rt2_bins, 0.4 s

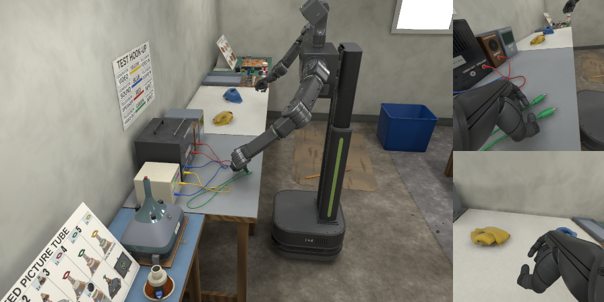R 355 -368 162, 23 40 -88, 87 -49 0, 9, tips 15 24 91, 15 54 92, 6 37 62, -8 33 55, -18 32 51. L 379 404 32, -34 -32 -88, -68 73 0, 8, tips 15 -25 91, 15 -54 92, 5 -36 62, -9 -34 55, -18 -32 50. Base. Camera 251 1807 911, 13 -87 -48, -99 -14 -1

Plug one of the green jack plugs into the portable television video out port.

0 128 128 128 128 128 128 226 128 128 128 128 128 128 128 128 128 128 128 128 128 128 128 116 118 112 128 129 127 231 128 128 128 128 128 128 128 128 128 128 128 128 128 128 128 128 128 128
